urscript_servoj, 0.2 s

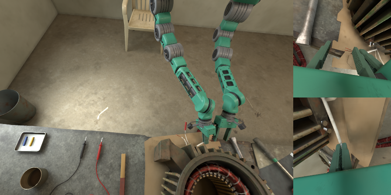R joints -24 39 27 28 163 59 82, 744 88 25, 64 26 -72, -70 -19 -69, 3. L joints -7 5 61 38 159 67 1, 720 162 48, 71 -4 -70, 13 -97 19, 64. Torso joints 123. Base. Camera 892 -284 788, -48 2 -88, -7 100 6
servoj([-0.4164, 0.6850, 0.4754, 0.4826, 2.8436, 1.0254, 1.4228]) # right
rq_move(247) # right
servoj([-0.1160, 0.0791, 1.0570, 0.6593, 2.7696, 1.1768, 0.0199]) # left
rq_move(98) # left
set_torso([0.123])
set_base([0.000, 0.000, 0.0000])

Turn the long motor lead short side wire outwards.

servoj([-0.4155, 0.6866, 0.4741, 0.4818, 2.8467, 1.0237, 1.4229]) # right
rq_move(255) # right
servoj([-0.1142, 0.0796, 1.0496, 0.6582, 2.7747, 1.1653, 0.0223]) # left
